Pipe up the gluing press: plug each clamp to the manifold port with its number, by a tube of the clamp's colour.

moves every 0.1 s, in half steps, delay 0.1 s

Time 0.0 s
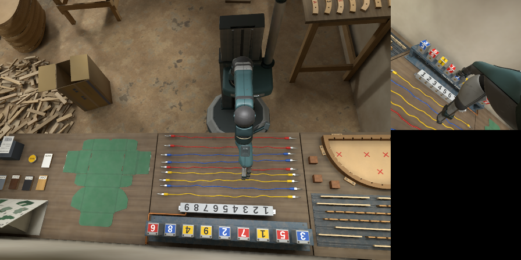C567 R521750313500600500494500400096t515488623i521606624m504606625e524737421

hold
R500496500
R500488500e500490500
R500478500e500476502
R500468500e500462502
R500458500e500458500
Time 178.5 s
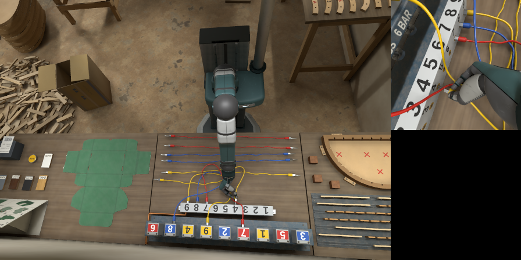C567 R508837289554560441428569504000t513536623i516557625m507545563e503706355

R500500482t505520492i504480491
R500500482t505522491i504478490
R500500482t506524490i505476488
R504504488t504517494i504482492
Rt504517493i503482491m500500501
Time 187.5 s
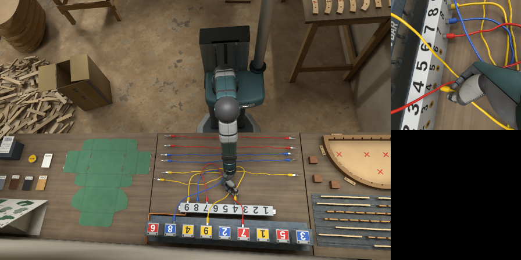C567 R510837293550545426435576503003t515534624i516560625m506543574e504708353

Rt500504500i501496500
Rt500504500i500496500
Rt500504500i500496500
Rt499504500i500495500
Rt500505500i501495500
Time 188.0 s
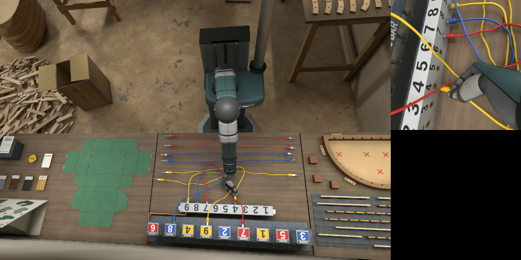C567 R510837293550545426435576503000t515538625i516556626m506543574e504708353

Rt500507500i501494499
Rt500508499i500498499
Rt500509497i501491497
Rt501518493i503480493m500500498
R500502498t503526488i506470487m500500497
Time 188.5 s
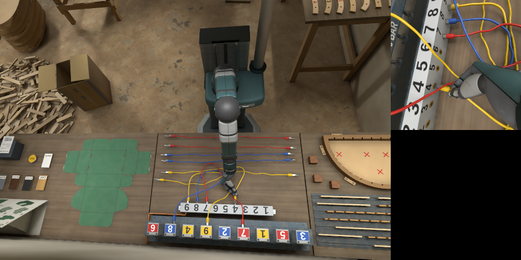C567 R510837293550545426435576503000t515539626i516556627m506543574e504707353

Rt503529486i506468485m500500497
Rm500500497
Rm500500497
Rm500500497
Rm500500497
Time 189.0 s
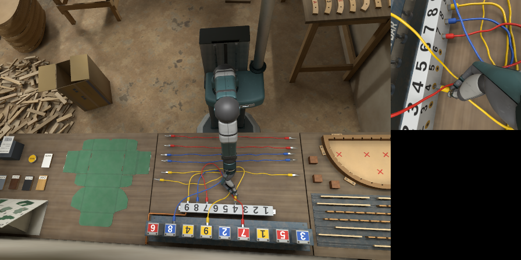C567 R510838293550545426435576503000t515538625i516554626m506543568e504708353

Rm500500497
R502500496m500500497
R502500492m500500497
R502498486m500501498
R502496478m500501498
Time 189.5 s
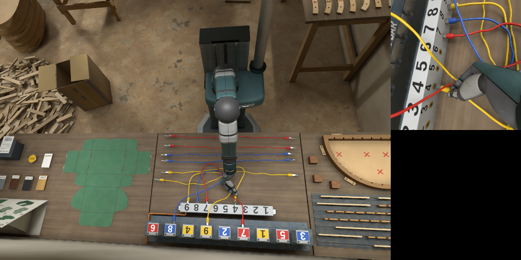C567 R510838293550546426435576503000t515538625i516554626m506544564e504708353

R504496472m500501499
R502496466
R500496460
R500496456
R504496466
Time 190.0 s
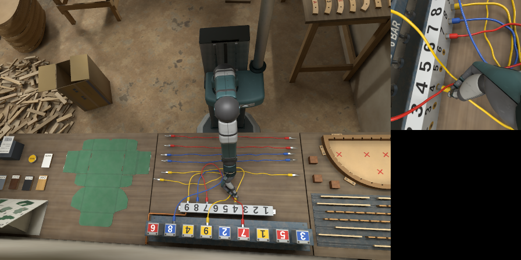C567 R509837289550546427435576504000t515538625i516554626m506545563e504708353

R506492470
R504496468
R504498470
hold
R504498474
R502498482
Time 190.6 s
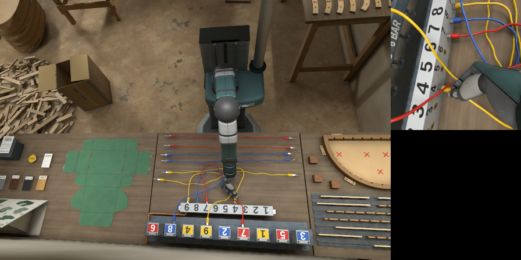C567 R509837289550547427435576504000t515538625i516554626m506545563e504708353

R502500490
R502502494
R502502496
hold
hold
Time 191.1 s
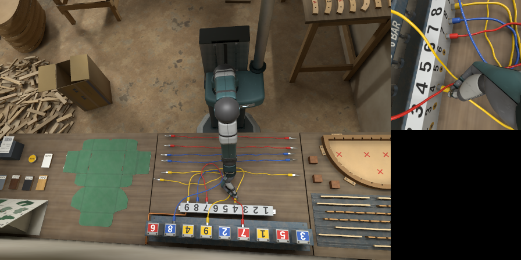C567 R509837290550546426435576503000t515538625i516554626m506545563e504708353

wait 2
Rt503527488i505474488
Rt501513495i502488495m500499505
Rt500496498i500505498m500501507
Rt500490499i499511499m500499510
Rt500488500i499512499
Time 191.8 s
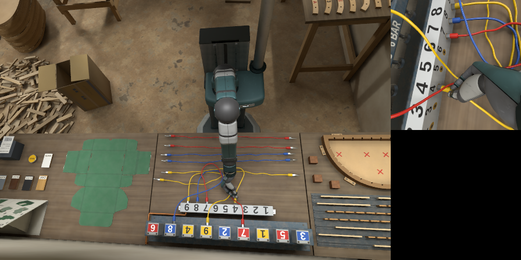C567 R510837289550545426435576503000t515536624i516558625m506544570e504708353

Rt500491500i499512500m500499505
Rt500497500i499508500m500500503
Ri499506500m500500501
hold
Rm500500499
R490492506500502500500i499502501
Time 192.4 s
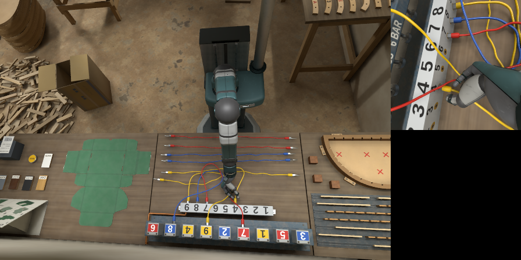C567 R510837289550545426435576503013t515528624i515568624m506543575e504708353

R476474512500506500500i499501501
R466454526500506502500
R462438542498500506500i500499500
R458442546498492514500i500498500
R452460534498482522500i500497500
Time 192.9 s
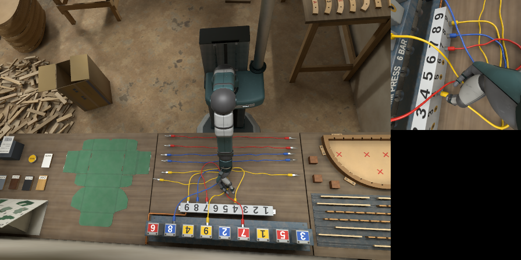C567 R501826297547547425431573502013t515528624i515568625m506543574e500698361

R448480520498476528500i500497500
R446492510498474530500
R446496508498476530500
R446496508500476530500
R448496508500476530500
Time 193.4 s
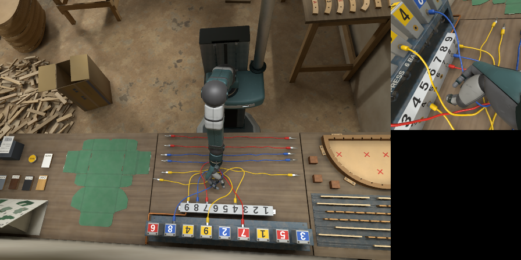C567 R488824300549559435416553485012t515528624i515566625m506543574e492695365

R448496506502476532500
R448496506502476532500
R448496506504476532500
R450496508504476530500
R452494508504476530500
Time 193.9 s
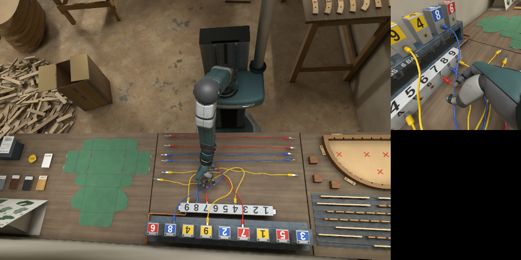C567 R475823303543573447410529467012t515528624i515566625m506543574e486694367

R452494506504476530500
R452496506506476532500
R452496506506476532500
R454496508508476530500
R454496508508478530500
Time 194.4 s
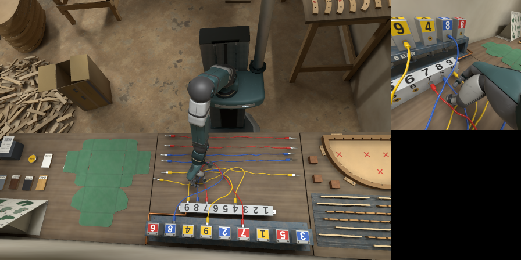C567 R463823305531586459414507449012t515528624i515566625m506543574e481694369

R454496508508478530500
R454496506508478530500
R456496506510476530500
R456498506510476532500
R456498508510476532500
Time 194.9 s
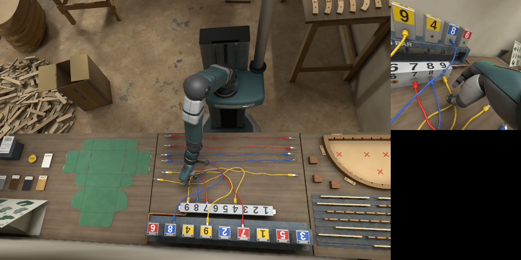C567 R451822306514595471427490432012t515528624i515566625m506543574e477694371

R456498508510478530500
R458498506512478530500
R458498506512478530500
R458498508512478530500
R458498508512478530500
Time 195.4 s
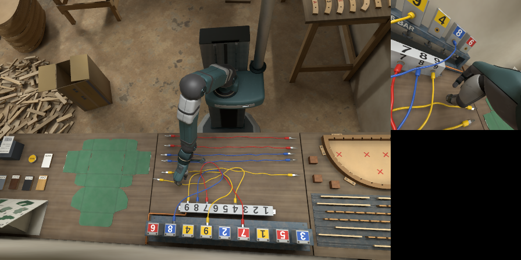C567 R440822309492598482447481418012t515528624i515566625m506543574e473694373

R458498508514478530500
R458498506514478530500
R458500508514478530500
R458502508514480530500
R458504508514480530500
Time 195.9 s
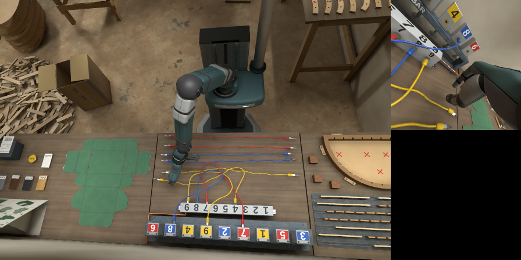C567 R428822311469595490469480407012t515528624i515566625m506543574e470696373

R456508508516480530500
R454514510516480530500
R452524508516482528500
R452532508514484526500
R456538508512488522500
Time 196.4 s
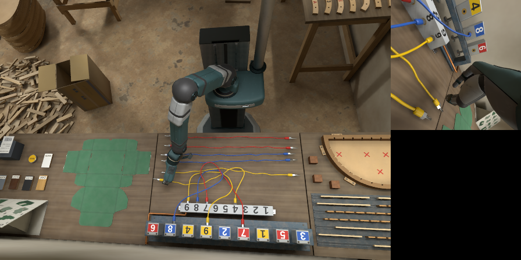C567 R416826313447585495490488401012t515528624i515566625m506543574e464701371

R462542510510492516500
R468540508508494512500
R476534504504496508500
R486520502502498506500
R494508502
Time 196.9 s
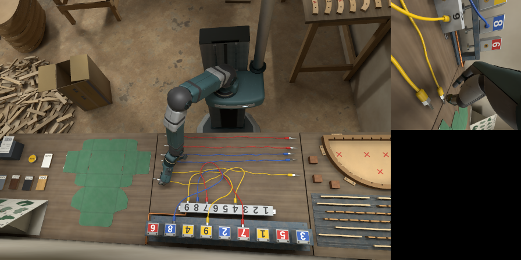C567 R408835314439579497496493400012t515528624i515566625m506543574e458710368

hold
hold
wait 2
R498512500500504496500
R498526502500506492500
R498536502500506492500
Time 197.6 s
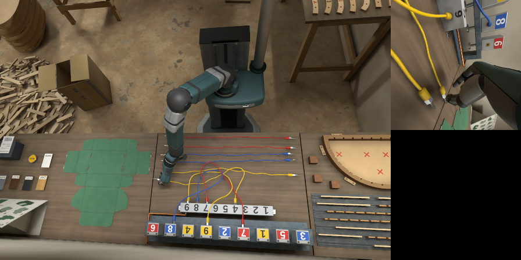C567 R408837315441581498494493400012t515528624i515566625m506543574e457712368

R500536500
R500530500500502498500
R500524500
R500514500
hold
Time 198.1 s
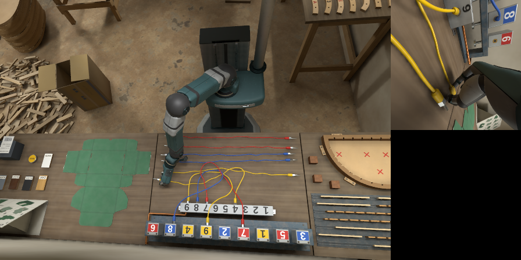C567 R408843315443582499492493401010t512529623i515566625m506543574e455716366

Rt504499501
hold
Rt504502500i501495499m500500499
R502516496t504509498i502487497m500500497
R502522496t505517495i503481494
Rt505518494i503481493m500500497
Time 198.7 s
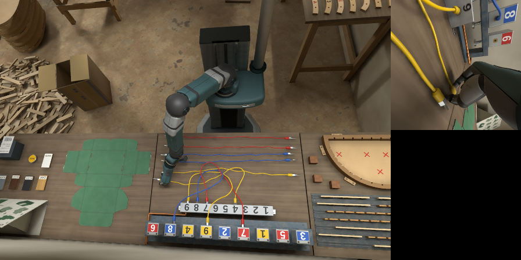C567 R407843314442581498492492401002t512535622i516561624m506543572e455717365

R504522502i503483494m500500497
R504522504t504513496m500500497
Rm500500497
Rt504513496i503483494m500500497
R504518504
R504504506t504514496i503482494m500500497
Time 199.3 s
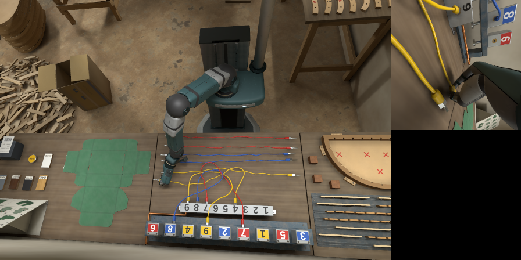C567 R407843314442581498492491401000t513537622i516560624m507544567e455717365

R504484512506498498500
R508452522508498500500
R514426536506498502500t503513496i502486495m500501498
R528432562506498504500t502508498i501493498
R540454584508498504500t503511497i502491497
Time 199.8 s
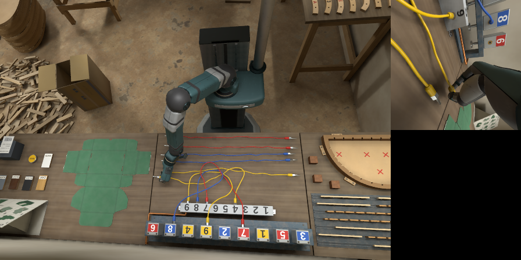C567 R410833320441581500493495400001t513535623i516558624m507544564e459705372

R546474598510498504500t503513496i502489496m500501499
R550482604510500504500t502515495i502486495
R552486604510500504500t502517494i502484494
R548480598512498504500t503517493i503483493
R524466566518490508500t503519493i503482493
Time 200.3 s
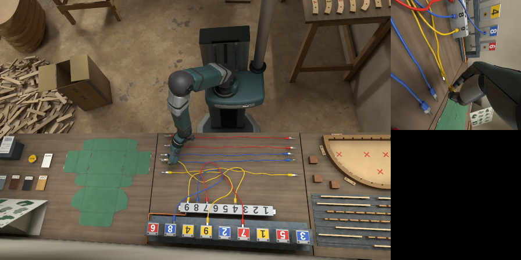C567 R422827345438579506494503400001t514535623i516559625m507545563e463694381

R500452532524482510500
R494446506528476510500
R502446494526472510500t503516494i503484494
R512448486524470510500t502510497i502490497
R518450482524468510500t501507498i501493498
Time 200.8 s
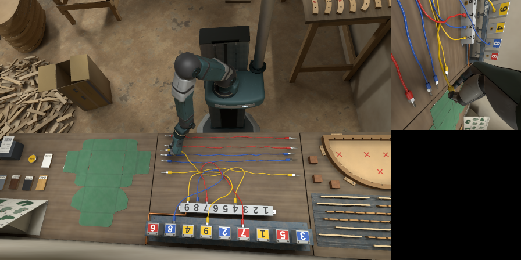C567 R424814350430571509512524404001t514536623i516559625m507545563e474682392

R522450482522468508500
R528452480520468508500
R534456480518466508500
R536462478518466508500t500507498
R540466478518466508500
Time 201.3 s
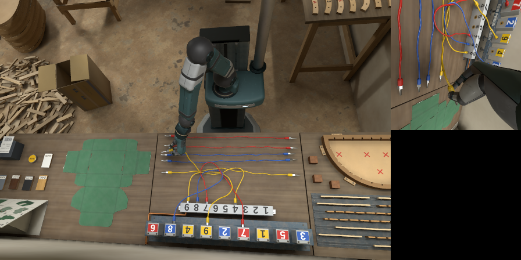C567 R431802345423564500536542417001t514536623i516559625m507545563e486675401

R544470476516466508500
R548476476516464508500i501491498
R550480474514464508500t499507498
R552486474514464508500t499509497i502489496
R554492476514464508500t502507498i502491497
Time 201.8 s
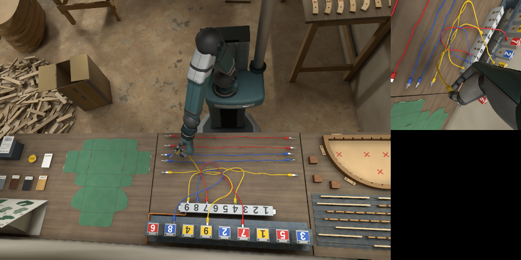C567 R442795339421559484555556438000t514540622i517553624m507545563e493673406

R556498474514464508500t502507498i501492497
R554504466512464508500t501498502i499502502m499498512
R538510438510466508500i499502502
R522518408510466508500t501500502i500500502
R512524388510470506500t501502501i500497500
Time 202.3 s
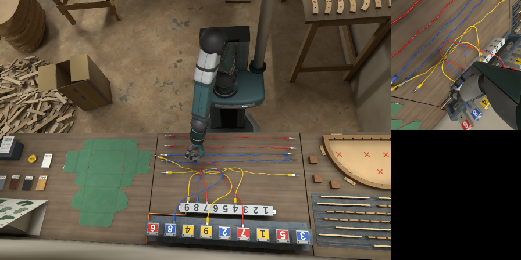C567 R454795328425556465566566464000t514539624i516554625m506543573e494675399

R510520408508478504500t501504500
R508510454t501507498i501491497m500500499
Rt501512496i502487496m501500497
Rt501504499i501495499
Ri501495499m500500497
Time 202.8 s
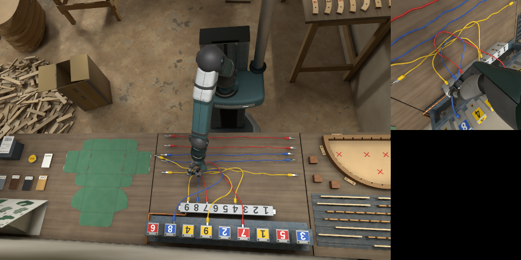C567 R455799313428556459568569476000t515541624i517551626m506543572e492678390

R500500500m500500497
R500484512t500501499i500499500m500500499
R500466528500502500500t500494499i499508501m500500502
R496448548500506500500t500489499i498515500m500500504
R488442564500508500500t500489500i498515500m500500504
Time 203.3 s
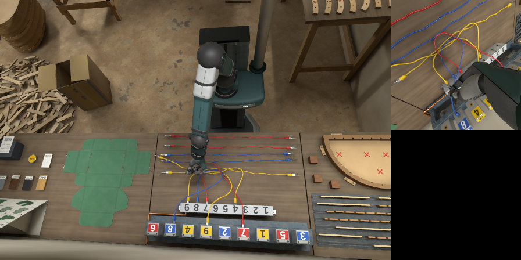C567 R455794316428556459568569475000t515537624i517553626m506543571e494675397

R470456576500514500500i499510499
R448478584500522500500
R434496586502526500500
R428502584502528500500
R426506584500530500500
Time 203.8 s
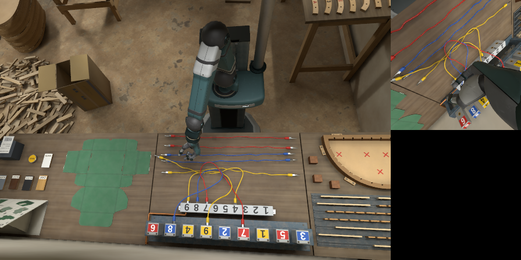C567 R445787336422556471563569465012t515528624i515566626m506543574e497671412

R426506584500530500500
R432506580502528500500t500501500
R438504572500526500500
R446502560500522500500
R454502550500518500500
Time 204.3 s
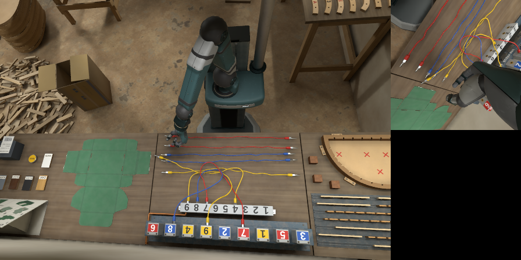C567 R429788356418556490553569450011t515528625i515566626m506543574e496671415

R464502540500514500500
R474502530500510500500
R484502518500506500500
R492500510
hold
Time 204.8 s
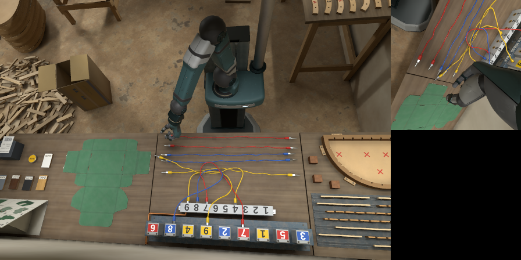C567 R423788363417556499548569446011t515528624i515566626m506543574e495671416

hold
hold
hold
R494508496496506500500t500503499i500497499
R490516492490514498500t501509498i501491498m500500498
R484524488484522498500t500504499i500496499m500500499
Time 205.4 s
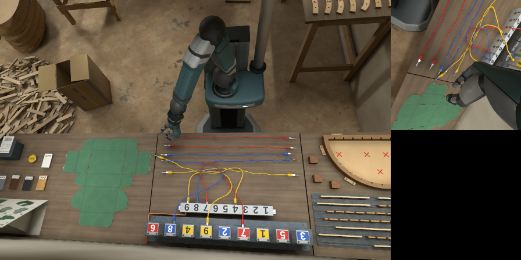C567 R422789363417556500546568443009t515530624i515564625m506543574e493672414

R480530486482526496500t501509498i501491498m500500498
R478532486480530496500t499496501i499504501m500500501
R476532484478530496500
R476532484476530496500
R478534484476530496500t500498501
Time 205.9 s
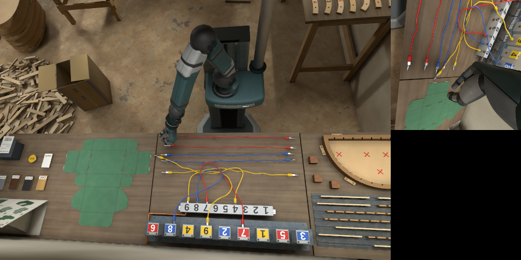C567 R416797360420560510532555423006t515532624i515562625m507543574e483675406

R478534484476530496500
R478532484476528494500i500501500
R478532486476528494500
R478532486474528494500
R476532486474528494500
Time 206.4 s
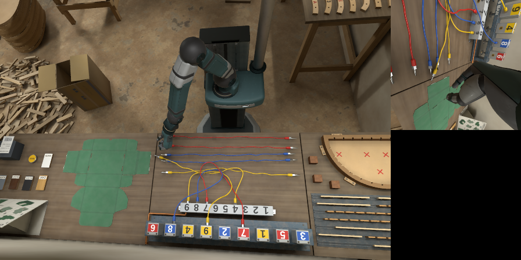C567 R411806357427567517511536407008t515531625i515563625m507543574e473680398

R476532486474528494500
R476536486474526494500
R476538486474526494500
R476542486474526494500
R476544488474524494500
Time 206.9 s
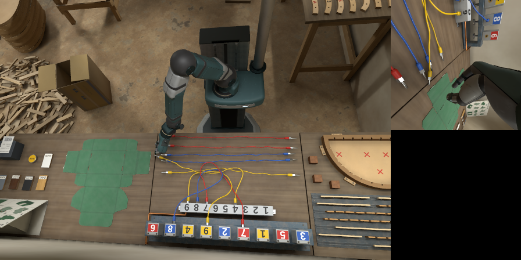C567 R405815353436575517489513402008t515531625i515564625m507543574e462688391

R478548488476522496500
R480552488478520496500
R484554490482514496500
R486552492488510498500
R492542496492506498500
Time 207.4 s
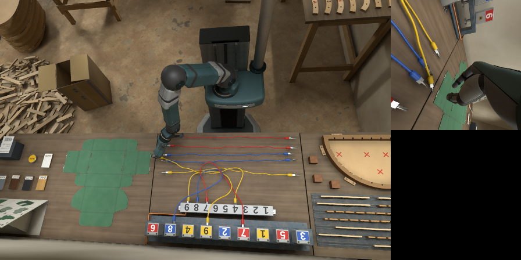C567 R400828350442580513472496404008t515531625i515564625m507543574e451701384

R496530496
R498516498
hold
hold
hold
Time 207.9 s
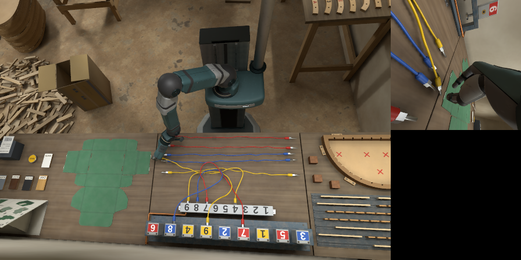C567 R398834350443581512470493405008t515531625i515564625m507543574e449705383

hold
R504514498
R506528498
R512536496500498500500
R518532494500496500500
R524520492500496500500
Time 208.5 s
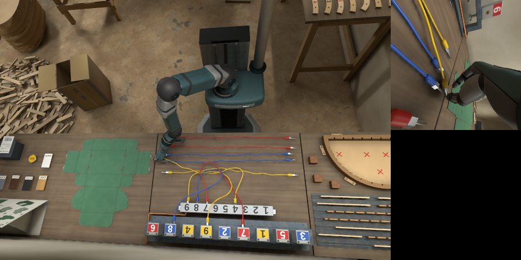C567 R401840349443581511472493404008t515531625i515564625m507543574e447710380

R526510490500494500500
R520508492
R514508494
R506506496498498500500
hold
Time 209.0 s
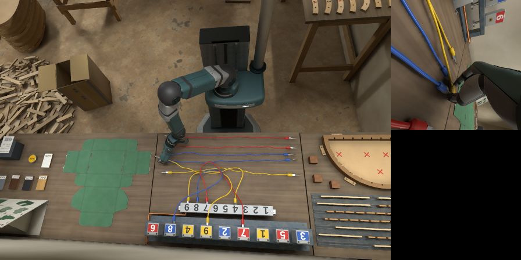C567 R405842347442581509475493404008t515531625i515564625m507543574e447712377

R502500500500500500500t501500499
R500500500
hold
Rt501499500
hold
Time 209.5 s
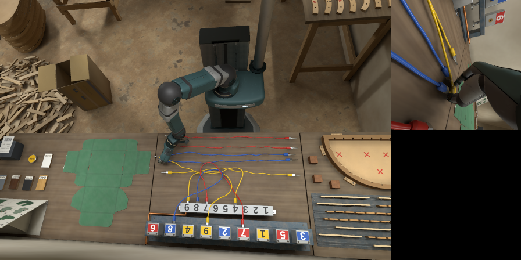C567 R405842347442581509475493404008t515530624i515564625m507543574e447712377

hold
R494500502
R486502504500502500500i500499500
R480502504500504500500i500500501
R482502504500504500500t500500501
